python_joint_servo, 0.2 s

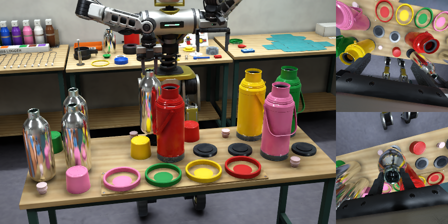R joints 122 41 -115 120 -70 76 -109, 365 -144 353, 0 0 -100, 0 100 0, 43. L joints 133 18 -124 74 -47 87 -141, 490 110 481, 0 0 -100, -8 -100 0, 110. Torso joints 469. Base. Camera 2176 -327 973, -90 13 -41, 15 99 -1
right.servo_j([2.136, 0.715, -2.009, 2.088, -1.223, 1.335, -1.902])
right.gripper.move(0.043)
left.servo_j([2.317, 0.307, -2.156, 1.297, -0.814, 1.521, -2.468])
left.gripper.move(0.110)
torso.move(0.469)
base.move(0.000, 0.000, 0.000)

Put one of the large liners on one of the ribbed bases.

right.servo_j([2.107, 0.657, -2.008, 2.080, -1.240, 1.301, -1.855])
right.gripper.move(0.033)
left.servo_j([2.318, 0.308, -2.155, 1.299, -0.814, 1.521, -2.468])
